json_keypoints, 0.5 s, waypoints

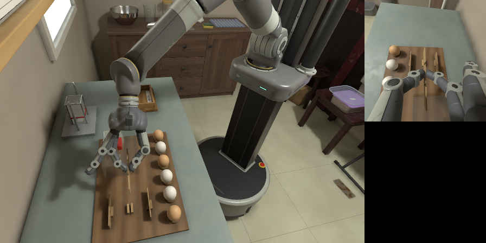R 770 14 141, 41 50 -76, 82 -56 8, 0, tips 0 -12 175, 30 102 174, 0 10 177, -30 102 174. Base. Camera 940 376 676, -54 -50 -67, -73 68 7
{"arm": {"points": [720.6, -46.2, 232.7, 761.8, 19.5, 140.6, 778.3, 8.3, 142.1], "thumb": [0.0, -11.6, 175.2], "index": [30.3, 102.3, 173.8], "middle": [0.0, 9.8, 177.3], "ring": [-30.3, 102.3, 173.8]}, "base": [0.0, 0.0, 0.000]}

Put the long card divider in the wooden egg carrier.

{"arm": {"points": [599.6, -203.1, 229.4, 640.2, -136.9, 137.4, 656.9, -148.0, 138.9], "thumb": [0.0, -5.5, 172.3], "index": [30.3, 108.3, 169.6], "middle": [0.0, -1.0, 172.4], "ring": [-30.3, 108.3, 169.6]}, "base": [0.1, 0.0, 0.000]}
